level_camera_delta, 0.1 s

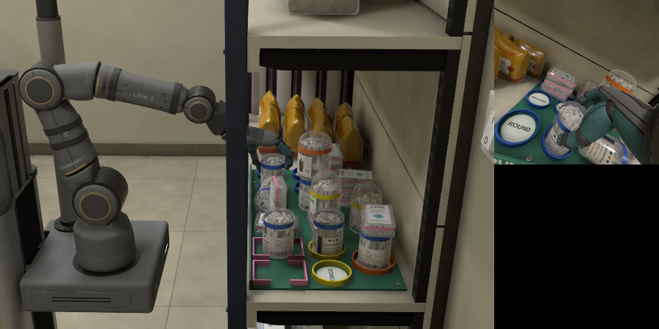R 59 566 1299, 28 92 27, 94 -21 -27, 52, tips 13 6 105, 18 71 106, 3 71 105. Base. Camera 631, 0 40 92, 100 0 0

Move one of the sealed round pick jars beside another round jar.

R500499500500500500502t500498500i500501500m500501500 B500500500
